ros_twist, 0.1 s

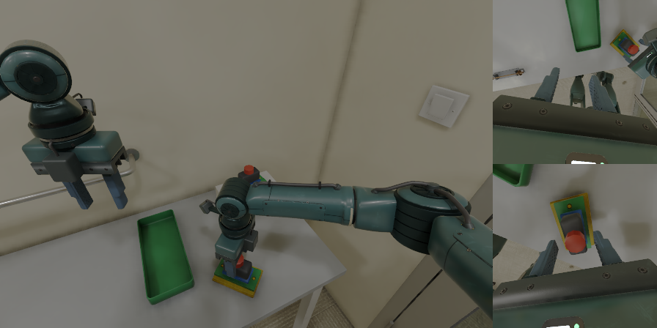R 433 20 882, 0 0 -100, 92 -39 0, 60. L 397 241 1120, -1 -1 -100, 0 -100 1, 50. Base. Head 0 37. Camera 117 0 1405, 80 0 -60, 0 -100 0

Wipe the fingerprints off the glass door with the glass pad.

right_twist: {linear: {x: -0.049, y: 0.002, z: 0.211}, angular: {x: 0.00, y: 0.00, z: 0.00}}
right_gripper: {position: 0.099}
left_twist: {linear: {x: 0.000, y: 0.000, z: 0.000}, angular: {x: 0.00, y: 0.00, z: 0.00}}
left_gripper: {position: 0.050}
cmd_vel: {linear: {x: 0.000, y: 0.000}, angular: {z: 0.00}}
head: {pan: 0.00, tilt: 0.00}
